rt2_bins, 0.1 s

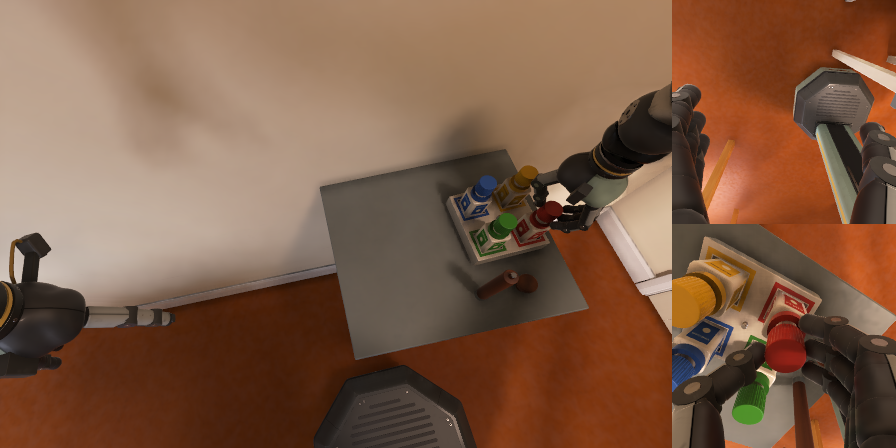R 482 -364 145, 1 0 -100, -84 -54 -1, 29, tips 0 -23 144, 23 21 146, 0 24 147, -23 22 146. L 411 380 277, 0 0 -100, 0 -100 0, 126, tips 0 76 145, 23 -74 147, 0 -74 147, -23 -74 147. Base. Camera 295 65 707, 41 -4 -91, -22 -97 -6

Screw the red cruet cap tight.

0 128 128 128 130 129 88 227 128 129 128 128 127 128 128 126 128 128 127 128 128 128 128 128 128 128 0 128 128 128 128 128 128 128 128 128 128 128 128 128 128 128
